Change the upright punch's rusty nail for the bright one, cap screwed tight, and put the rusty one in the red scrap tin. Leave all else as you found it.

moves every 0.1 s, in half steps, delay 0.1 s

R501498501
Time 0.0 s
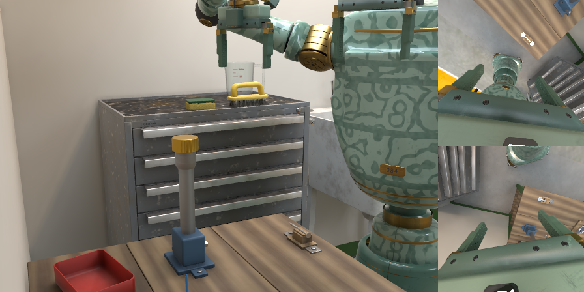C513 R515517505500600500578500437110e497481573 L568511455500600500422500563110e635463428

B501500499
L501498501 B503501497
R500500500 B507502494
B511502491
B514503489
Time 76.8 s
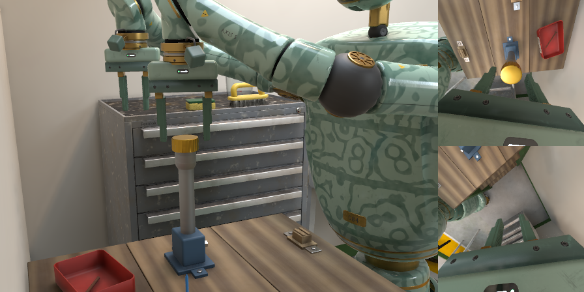C513 R455538494500600500400500496034e476508559 L486540437500600500400500493062e548514413

L550454469500478500500
L565470458500474500500
L568482458500474500500
L555490468501478499500
L537494478501484499500
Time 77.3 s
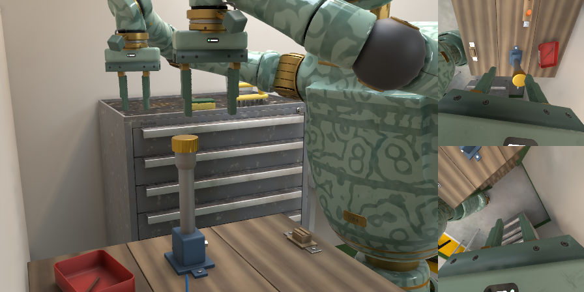C513 R456538494500600500400500496034e476508559 L500531428499600500404499473062e559506395

L522496488500490497500
L510498496
hold
hold
hold
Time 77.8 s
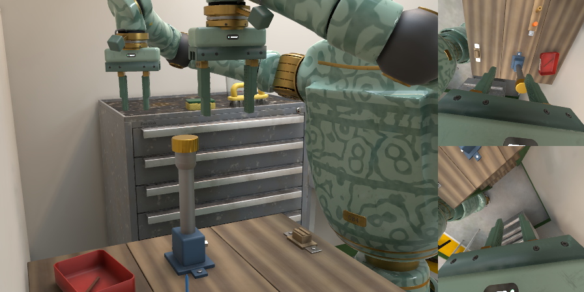C513 R455538494500600500400500496034e476508559 L504530426500600500405500468062e561505393

hold
hold
hold
hold
hold
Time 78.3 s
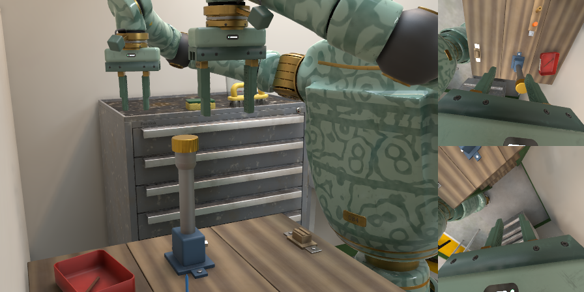C513 R455538494500600500400500496034e476508559 L504530426500600500405500468062e561505393

hold
hold
hold
hold
hold
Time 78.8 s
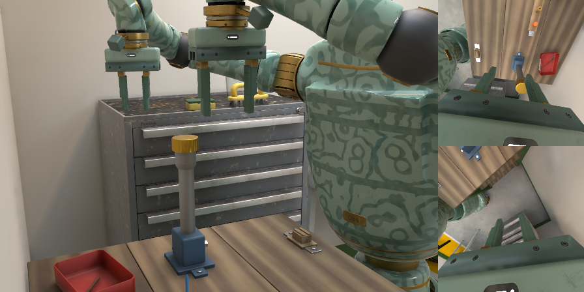C513 R455538494500600500400500496034e476508559 L504530426500600500405500468062e561505393

done
